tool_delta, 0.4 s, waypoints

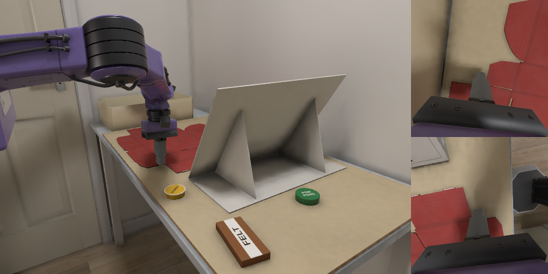R -142 318 747, -2 100 -9, -86 -6 -51, 0. L -191 315 1174, 18 97 19, 52 7 -85, 0. Base. Camera 1112, -1 31 95, 100 2 0

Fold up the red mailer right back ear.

R499499512500500500500 L496501512500500500500 B500500500
